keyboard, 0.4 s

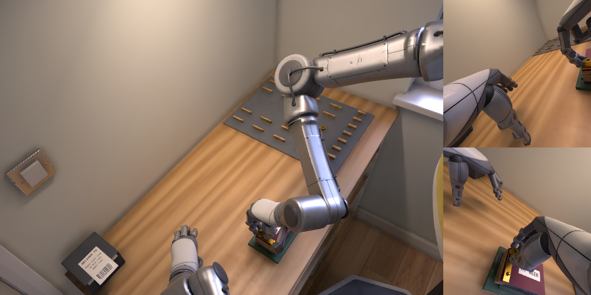R 36 876 451, 0 100 0, -71 0 71, 13, tips 16 35 134, 26 65 135, 6 63 135, -11 47 60. L -144 889 400, 6 94 33, 24 31 -92, 104, tips 9 10 133, 25 -112 135, 6 -113 135, -11 -113 131. Base. Camera 956, -6 75 66, 100 9 0

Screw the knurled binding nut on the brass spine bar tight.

R> a1 r6 w1 q30 z6 thumb 0 -4 0 index -1 4 0 middle 0 3 0
